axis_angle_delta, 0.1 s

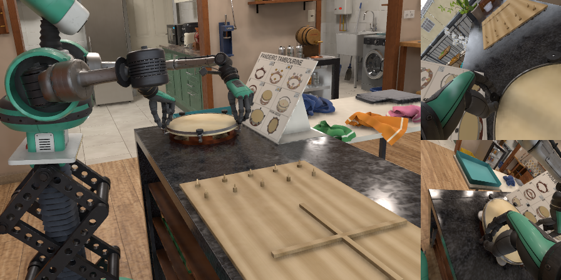R 359 82 67, 4 2 -100, 73 69 4, 16, tips 15 31 124, 24 61 125, 6 63 125, -10 43 56, -22 42 51. L 629 20 70, 0 -3 -100, -34 94 -3, 21, tips 15 -29 124, 25 -65 126, 6 -64 125, -10 -42 56, -22 -41 51. Base. Camera 258 -1365 444, 18 94 -30, 98 -20 -6

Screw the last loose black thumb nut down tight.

right position: 0.0 0.0 0.1; gripper: 0.1; thumb: 0.1 1.4 -0.4; index: -0.1 -0.7 -0.2; middle: 0.0 -0.7 -0.3; ring: 0.0 -0.1 0.0; little: 0.0 0.0 0.0
left position: -0.2 -0.2 0.1; rotation: -0.02 -0.01 1.00 21.2; gripper: 3.4; thumb: 0.0 0.7 0.0; index: 0.0 -0.6 0.0; middle: 0.0 -0.7 0.0; ring: 0.0 0.2 0.4; little: 0.1 0.2 0.3
base: 0.0 0.0 0.0
